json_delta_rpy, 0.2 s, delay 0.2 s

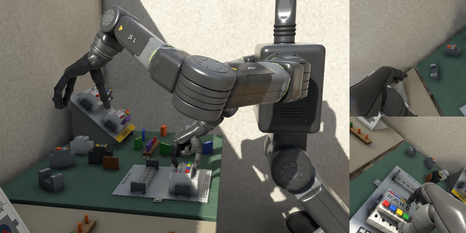R 283 133 75, 1 0 -100, 100 0 1, 26, tips 14 18 124, 15 72 125, 6 45 63, -10 43 56, -22 42 50. L 523 295 285, 0 0 -100, -100 0 0, 96, tips 15 12 123, 21 -106 124, 4 -106 125, -13 -107 122, -28 -104 102. Base. Camera 160 1099 458, 16 -96 -23, -99 -16 1

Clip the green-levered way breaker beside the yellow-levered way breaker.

{"right": {"position": {"x": 0.0, "y": -0.1, "z": -0.7}, "rotation": {"roll": -0.3, "pitch": -0.2, "yaw": 0.0}, "grip": 0.11}, "left": {"position": {"x": -0.4, "y": -0.1, "z": 0.2}}}
